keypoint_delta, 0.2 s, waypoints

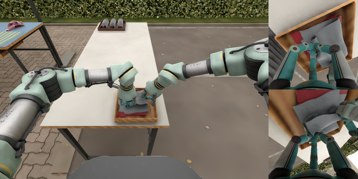R 61 534 479, -37 88 30, -68 -48 56, 0, tips 0 -8 148, 7 5 149, -4 6 148. L -37 541 434, -2 99 15, -14 -15 98, 2, tips 0 12 145, 6 -3 143, -7 -5 144. Base. Head 0 45. Camera 1422, 0 71 70, 100 0 0

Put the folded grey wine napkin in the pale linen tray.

R498498503512508490494497504t500518490i479487485m519486486 L495497509499502494498500503t500491496i491505495m510507493 B500500500 E500500
